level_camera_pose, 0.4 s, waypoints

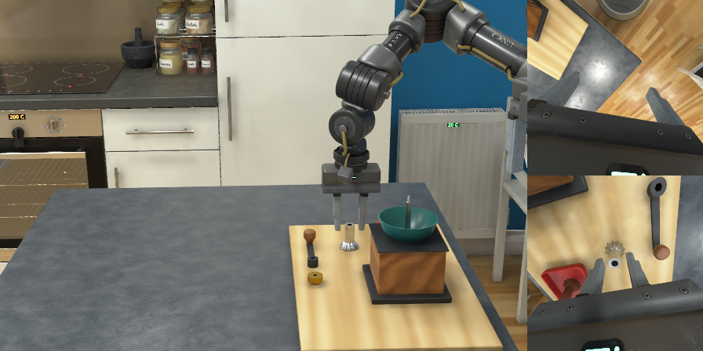R 160 648 1516, -1 100 0, -100 -1 0, 36. L 357 364 993, 0 100 0, 43 0 -90, 110. Camera 1623, -1 34 94, 100 2 0
R540662629499600500400499500036 L589591498500600500543500410110

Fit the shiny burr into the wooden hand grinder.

R540665629499600499400499500036
